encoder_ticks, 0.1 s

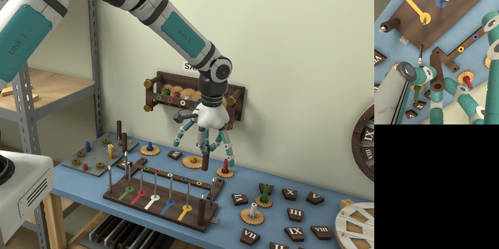R joints 50 32 96 5 48 -31, 444 -431 208, 8 0 -100, 92 -38 8, 13, tips 0 -14 146, 89 -29 145, 9 13 146, -8 11 146, -89 -29 145. Torso joints 778. Base. Camera -422 -462 688, 90 10 -43, 14 -99 6
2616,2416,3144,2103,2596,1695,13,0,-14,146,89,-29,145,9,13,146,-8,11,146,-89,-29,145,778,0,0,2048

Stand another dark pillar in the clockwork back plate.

2647,2436,3115,2101,2606,1667,0,0,2,136,89,-29,145,1,0,138,0,1,139,-89,-29,145,778,0,0,2048
